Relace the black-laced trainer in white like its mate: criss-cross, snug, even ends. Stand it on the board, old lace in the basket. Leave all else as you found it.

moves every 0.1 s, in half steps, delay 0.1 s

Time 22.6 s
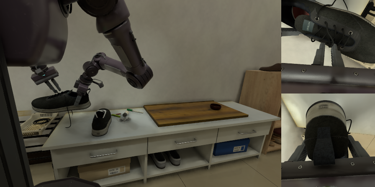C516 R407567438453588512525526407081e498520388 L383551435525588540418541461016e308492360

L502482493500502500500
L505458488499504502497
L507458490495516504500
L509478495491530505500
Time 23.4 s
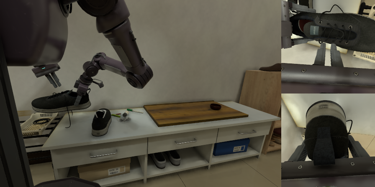C516 R407567439453588512525526407081e498520388 L385544434530593522407533484005e311482369

L499498496500502500504
L499500496
hold
hold
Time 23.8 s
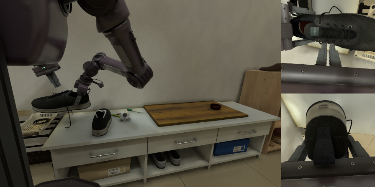C516 R407567438453588512525526407081e498520388 L385544433530593522407533485005e311482369

hold
hold
hold
L500502494508520512500e501474510
L501506489517538522500
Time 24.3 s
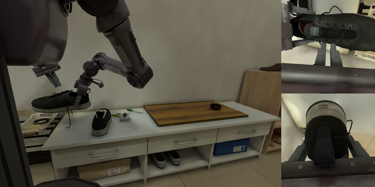C516 R407567438453588512525526407081e498520388 L385544433529593522406532487009e311480369

L504506491520544525500
L505508488519546523500
L503506489519546523500e504486507
L503506489520544525500e502482508
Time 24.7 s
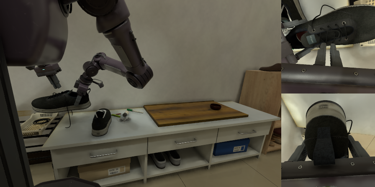C516 R407567438453588512525526407081e498520388 L386546431520594527404514524009e311477371

L504506491520544525500e504488507
L503506489520544525500
L503506489519544523500
L505506490517546524500
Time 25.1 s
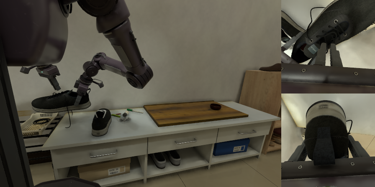C516 R407567438453587512525526407081e498520388 L387548429513592536417490555009e312475372

L504506491518546526500
L505506490519544523500
L505506488519544523500
L505504490519544523500
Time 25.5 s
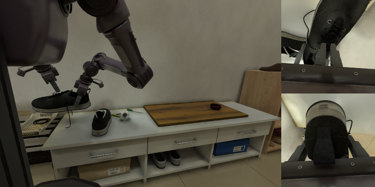C516 R407567438453587512525526407081e498520388 L388549427510589545445467577009e311474371

L505504490520546525500e494490495
L507506490520546525500e493488496
L507506490519544523500
L507506490519544523500
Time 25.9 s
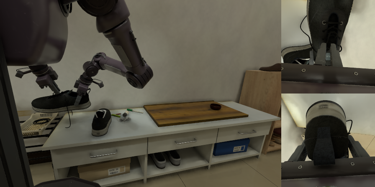C516 R407567438453588512525526407081e498520388 L389551425511583555482448583009e310472370

L507504490519546523500
L506504492517544524500
L506508498513528517500
L506512505506512507500e504496505
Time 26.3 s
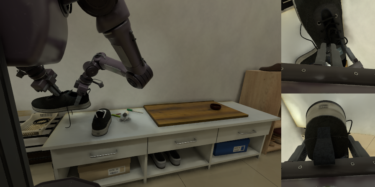C516 R407567438453588512525526407081e498520388 L390552424516577561518437575009e308471368

L505514509
L505512511500502500497
L504508505
L500502500
